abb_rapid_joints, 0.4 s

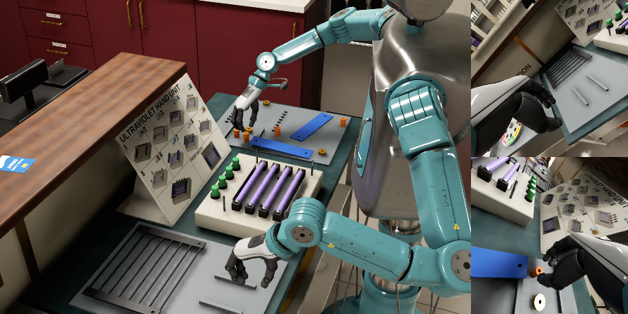R joints 57 61 -79 72 115 -36 -60, 495 -384 69, 0 0 -100, 69 73 0, 26, tips 15 26 124, 24 67 125, 6 67 125. L joints -24 48 36 124 62 -72 -5, 349 441 203, 0 0 -100, -98 18 0, 30, tips 15 -24 124, 23 -69 125, 7 -70 125. Torso joints 359. Base. Camera 227 1266 1070, 15 -81 -56, -99 -17 -2
T_ROB_R: MoveAbsJ [56.5,61.0,-79.0,71.5,115.3,-36.4,-59.9], vmax, fine, tool0;
T_ROB_R: g_MoveTo 25.9;
T_ROB_R: Set_thumb [15.2,26.1,124.1];
T_ROB_R: Set_index [24.0,67.1,125.1];
T_ROB_R: Set_middle [6.1,67.1,125.1];
T_ROB_L: MoveAbsJ [-23.7,47.7,36.2,124.3,61.9,-72.4,-4.8], vmax, fine, tool0;
T_ROB_L: g_MoveTo 30.2;
T_ROB_L: Set_thumb [14.8,-24.1,124.3];
T_ROB_L: Set_index [23.5,-68.9,125.3];
T_ROB_L: Set_middle [6.8,-69.6,125.1];
Set_torso [359.1];
Set_base [0.0,0.0,0.0];

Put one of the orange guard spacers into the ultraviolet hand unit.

T_ROB_R: MoveAbsJ [53.6,58.2,-77.5,67.3,116.9,-35.7,-63.8], vmax, fine, tool0;
T_ROB_R: g_MoveTo 26.4;
T_ROB_R: Set_thumb [15.3,26.1,124.0];
T_ROB_R: Set_middle [5.2,67.4,125.3];
T_ROB_L: g_MoveTo 29.7;
T_ROB_L: Set_thumb [15.0,-24.8,124.2];
T_ROB_L: Set_index [23.4,-69.1,125.2];
